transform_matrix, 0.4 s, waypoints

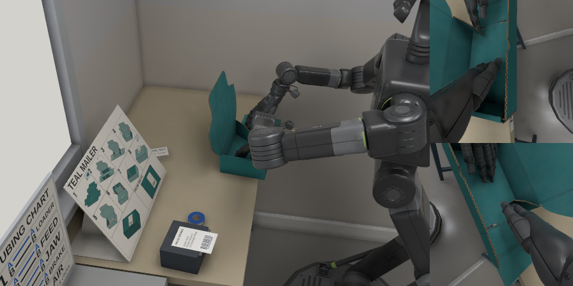R 399 -295 866, -22 -16 -96, 78 56 -27, 29, tips 55 104 74, 26 143 97, 4 153 102, -18 145 98, -40 122 85. L 394 -42 843, -19 28 -94, -54 77 33, 30, tips 55 -104 74, 26 -142 98, 4 -156 98, -18 -145 97, -40 -123 85. Base. Camera 172 1255 1901, 23 -78 -59, -96 -29 1
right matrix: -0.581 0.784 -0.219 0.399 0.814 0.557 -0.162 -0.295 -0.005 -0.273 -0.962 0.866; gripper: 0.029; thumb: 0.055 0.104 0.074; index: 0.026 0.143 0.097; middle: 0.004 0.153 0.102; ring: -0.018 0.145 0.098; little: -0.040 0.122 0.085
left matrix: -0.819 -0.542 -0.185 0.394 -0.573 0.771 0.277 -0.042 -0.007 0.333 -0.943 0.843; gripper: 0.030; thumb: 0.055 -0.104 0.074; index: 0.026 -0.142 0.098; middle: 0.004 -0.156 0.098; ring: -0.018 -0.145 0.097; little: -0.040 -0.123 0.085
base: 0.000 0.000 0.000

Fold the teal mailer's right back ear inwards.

right matrix: -0.407 0.863 -0.299 0.403 0.913 0.385 -0.132 -0.245 0.001 -0.327 -0.945 0.870; gripper: 0.030; thumb: 0.056 0.104 0.074; index: 0.027 0.143 0.096; ring: -0.018 0.144 0.098
left matrix: -0.816 -0.521 -0.252 0.387 -0.578 0.733 0.358 -0.033 -0.002 0.438 -0.899 0.829; gripper: 0.016; index: 0.027 -0.145 0.095; middle: 0.006 -0.128 0.123; ring: -0.018 -0.144 0.097
base: 0.000 0.000 0.001
